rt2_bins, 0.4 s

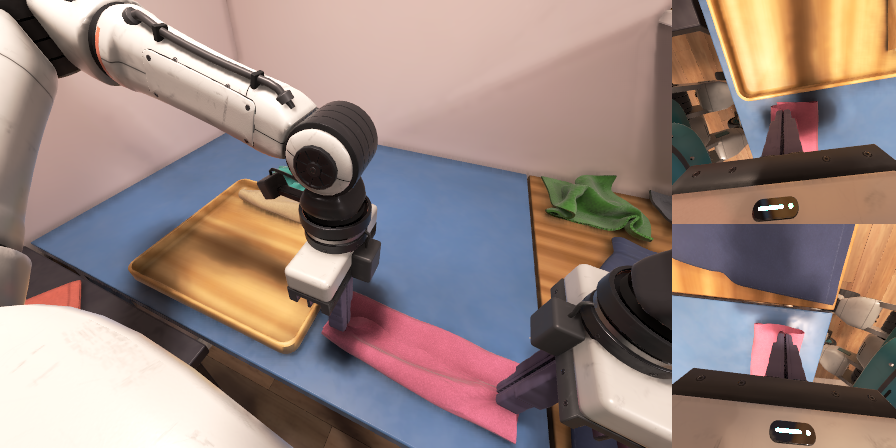R 337 -72 36, -1 9 -100, -100 -9 0, 2. L 317 148 32, 0 -3 -100, 99 10 0, 2. Base. Head 32 42. Camera 141 44 397, 63 39 -67, 53 -85 0

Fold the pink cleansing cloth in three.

0 144 129 120 126 128 128 249 137 129 121 128 129 126 249 128 128 128 128 128
